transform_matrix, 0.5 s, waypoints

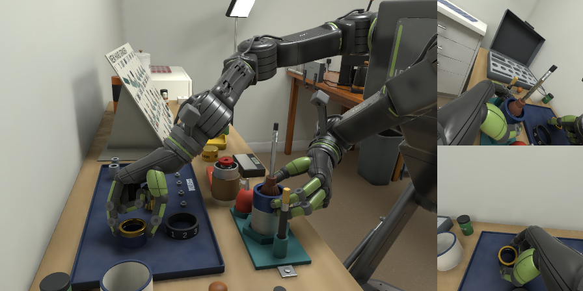R 730 -54 33, 29 41 -86, 82 -57 1, 23, tips 15 22 124, 15 73 125, 6 45 63, -10 42 56, -22 41 51. L 519 24 74, 90 -23 -37, -24 -97 1, 47, tips 15 -16 124, 25 -79 125, 7 -79 125, -10 -43 56, -22 -42 50. Base. Camera 859 405 350, -49 -80 -35, -86 51 3
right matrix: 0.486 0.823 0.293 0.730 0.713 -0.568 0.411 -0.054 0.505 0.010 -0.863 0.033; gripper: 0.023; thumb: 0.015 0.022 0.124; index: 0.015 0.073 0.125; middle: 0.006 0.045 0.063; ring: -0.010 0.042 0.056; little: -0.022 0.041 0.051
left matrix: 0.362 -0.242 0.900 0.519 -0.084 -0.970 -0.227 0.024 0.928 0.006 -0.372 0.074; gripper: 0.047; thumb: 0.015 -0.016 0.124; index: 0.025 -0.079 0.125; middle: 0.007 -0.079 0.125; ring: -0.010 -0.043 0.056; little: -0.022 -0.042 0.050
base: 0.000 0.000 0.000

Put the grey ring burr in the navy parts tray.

right matrix: 0.486 0.823 0.293 0.731 0.713 -0.568 0.410 -0.055 0.504 0.010 -0.863 0.028; gripper: 0.007; thumb: 0.016 0.031 0.122; index: 0.017 0.063 0.124; middle: 0.006 0.045 0.062; ring: -0.011 0.042 0.056; little: -0.021 0.041 0.052
left matrix: 0.365 -0.243 0.899 0.518 -0.086 -0.970 -0.227 0.025 0.927 0.006 -0.375 0.072; gripper: 0.033; thumb: 0.015 -0.047 0.115; index: 0.023 -0.062 0.122; middle: 0.006 -0.062 0.121; ring: -0.010 -0.043 0.055; little: -0.022 -0.042 0.051
